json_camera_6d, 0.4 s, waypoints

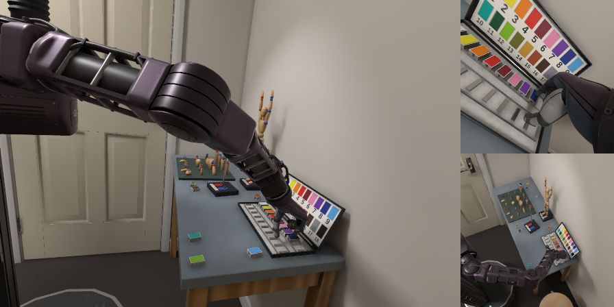R 150 212 568, -12 97 22, 96 5 29, 26, tips 13 13 104, 12 66 106, 5 36 61, -9 34 52, -18 33 47. Base. Camera 345, 12 -97 -22
{"arm": {"position": [0.150, 0.212, 0.568], "rotation": [-0.269, -0.247, 0.931, 0.956, 0.048, 0.289], "gripper": 0.026, "thumb": [0.013, 0.013, 0.104], "index": [0.012, 0.066, 0.106], "middle": [0.005, 0.036, 0.061], "ring": [-0.009, 0.034, 0.052], "little": [-0.018, 0.033, 0.047]}, "base": [0.000, 0.000, 0.000]}

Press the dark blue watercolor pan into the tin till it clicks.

{"arm": {"position": [0.140, 0.236, 0.572], "rotation": [-0.270, -0.247, 0.931, 0.956, 0.049, 0.290], "gripper": 0.025, "thumb": [0.013, 0.013, 0.104], "index": [0.012, 0.066, 0.105], "middle": [0.005, 0.036, 0.061], "ring": [-0.009, 0.035, 0.055], "little": [-0.018, 0.033, 0.048]}, "base": [0.000, 0.000, 0.000]}
